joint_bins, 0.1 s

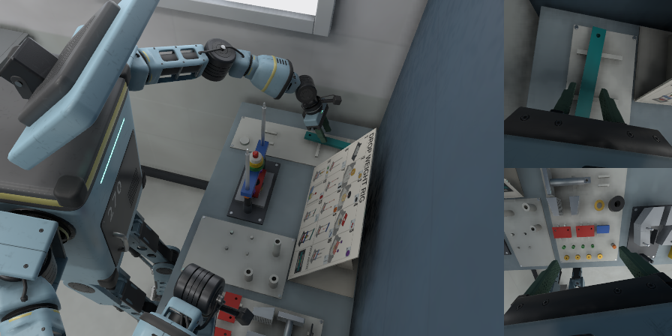R joints 83 62 -76 132 86 -95 68, 320 -260 254, 0 0 -100, 0 -100 0, 110. L joints 72 44 -91 41 106 -39 -27, 610 477 49, 45 -13 -88, -27 -96 0, 44. Torso joints 519. Base. Camera 432 -503 1182, -5 58 -81, 100 9 1

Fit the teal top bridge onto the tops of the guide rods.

128 128 128 128 128 128 128 255 126 127 129 126 129 129 126 102 128 128 128 128
